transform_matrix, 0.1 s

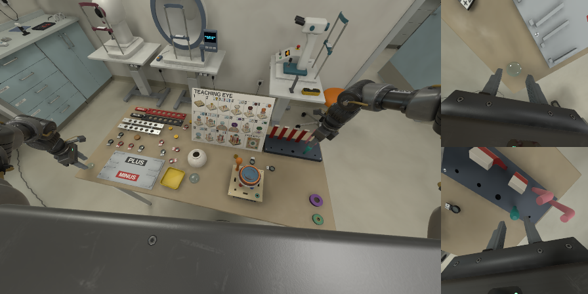R 571 -430 980, -1 0 -100, 62 -78 0, 38. L 415 734 899, 0 0 -100, -84 -55 0, 50. Base. Camera 120 5 1582, 54 4 -84, 7 -100 0
right matrix: 0.784 0.621 -0.005 0.571 0.621 -0.784 -0.001 -0.430 -0.005 -0.003 -1.000 0.980; gripper: 0.038
left matrix: 0.549 -0.836 -0.002 0.415 -0.836 -0.549 -0.003 0.734 0.001 0.003 -1.000 0.899; gripper: 0.050
base: 0.000 0.000 0.000

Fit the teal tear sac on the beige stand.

right matrix: 0.785 0.619 -0.005 0.572 0.619 -0.785 0.001 -0.430 -0.003 -0.004 -1.000 0.965
left matrix: 0.549 -0.836 -0.002 0.414 -0.836 -0.549 -0.003 0.734 0.001 0.003 -1.000 0.899
